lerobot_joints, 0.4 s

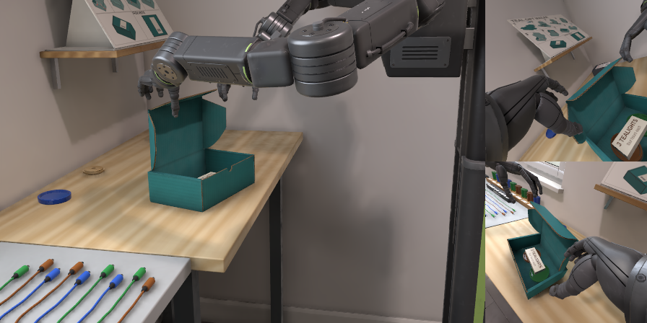R joints 100 44 -115 124 47 -39 94, 463 -32 990, -10 39 -91, 96 29 2, 60, tips 12 3 104, 17 75 105, 3 76 105, -11 76 102, -23 78 91. L joints 52 65 -57 98 -64 35 149, 556 219 1017, 15 -47 -87, -70 57 -43, 70, tips 13 -4 105, 17 -76 106, 4 -97 101, -10 -79 102, -23 -80 89. Torso joints 755. Base. Camera 110 1321 1221, 24 -93 -28, -97 -24 -3
{"right_j1.pos": 99.9, "right_j2.pos": 43.9, "right_j3.pos": -115.4, "right_j4.pos": 123.8, "right_j5.pos": 46.6, "right_j6.pos": -39.1, "right_j7.pos": 94.1, "right_grip.pos": 75, "right_thumb_x.pos": 12.2, "right_thumb_y.pos": 2.8, "right_thumb_z.pos": 104.5, "right_index_x.pos": 17.5, "right_index_y.pos": 75.5, "right_index_z.pos": 105.4, "right_middle_x.pos": 3.2, "right_middle_y.pos": 75.7, "right_middle_z.pos": 105.4, "right_ring_x.pos": -10.9, "right_ring_y.pos": 75.7, "right_ring_z.pos": 102.0, "right_little_x.pos": -23.3, "right_little_y.pos": 77.7, "right_little_z.pos": 90.8, "left_j1.pos": 52.2, "left_j2.pos": 65.3, "left_j3.pos": -57.1, "left_j4.pos": 98.0, "left_j5.pos": -64.3, "left_j6.pos": 35.1, "left_j7.pos": 149.4, "left_grip.pos": 87, "left_thumb_x.pos": 12.5, "left_thumb_y.pos": -3.8, "left_thumb_z.pos": 104.7, "left_index_x.pos": 17.3, "left_index_y.pos": -75.7, "left_index_z.pos": 105.6, "left_middle_x.pos": 3.9, "left_middle_y.pos": -96.8, "left_middle_z.pos": 101.2, "left_ring_x.pos": -10.0, "left_ring_y.pos": -78.5, "left_ring_z.pos": 102.1, "left_little_x.pos": -23.3, "left_little_y.pos": -80.3, "left_little_z.pos": 89.4, "t1.pos": 755.3, "forward.pos": 0.0, "left.pos": 0.0, "turn_left.pos": 0.0}

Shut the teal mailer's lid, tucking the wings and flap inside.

{"right_j1.pos": 103.5, "right_j2.pos": 42.7, "right_j3.pos": -118.5, "right_j4.pos": 113.4, "right_j5.pos": 57.7, "right_j6.pos": -25.7, "right_j7.pos": 83.5, "right_grip.pos": 75, "right_thumb_x.pos": 12.2, "right_thumb_y.pos": 2.3, "right_thumb_z.pos": 104.5, "right_index_x.pos": 17.5, "right_index_y.pos": 75.3, "right_index_z.pos": 105.4, "right_middle_x.pos": 3.2, "right_middle_y.pos": 75.5, "right_middle_z.pos": 105.4, "right_ring_x.pos": -10.9, "right_ring_y.pos": 75.4, "right_ring_z.pos": 101.8, "right_little_x.pos": -23.3, "right_little_y.pos": 77.9, "right_little_z.pos": 91.0, "left_j1.pos": 67.4, "left_j2.pos": 46.7, "left_j3.pos": -61.2, "left_j4.pos": 67.4, "left_j5.pos": -63.1, "left_j6.pos": 66.2, "left_j7.pos": 146.0, "left_grip.pos": 76, "left_thumb_x.pos": 12.5, "left_thumb_y.pos": -3.3, "left_thumb_z.pos": 104.6, "left_index_x.pos": 17.2, "left_index_y.pos": -76.0, "left_index_z.pos": 105.5, "left_middle_x.pos": 2.9, "left_middle_y.pos": -77.4, "left_middle_z.pos": 105.0, "left_ring_x.pos": -10.0, "left_ring_y.pos": -76.3, "left_ring_z.pos": 102.1, "left_little_x.pos": -23.4, "left_little_y.pos": -77.6, "left_little_z.pos": 90.4, "t1.pos": 756.3, "forward.pos": 0.1, "left.pos": 0.1, "turn_left.pos": 0.0}
